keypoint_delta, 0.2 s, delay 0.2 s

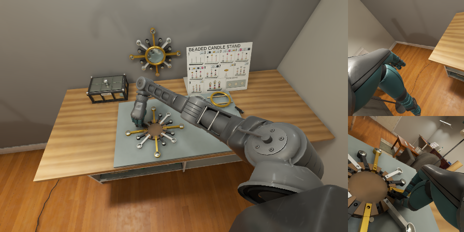R -185 719 467, -12 98 -17, -26 -20 -94, 0, tips 15 36 124, 17 57 126, 6 44 65, -10 42 58. L -404 373 -38, 0 100 0, 93 0 -38, 96, tips 15 12 123, 21 -106 124, 4 -106 125, -13 -107 122. Base. Head -68 54. Camera 765, 0 81 59, 100 0 0

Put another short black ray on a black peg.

R499506501501500505501501505t501507498i500492498m500500500r500500500 L500500500 B500500500
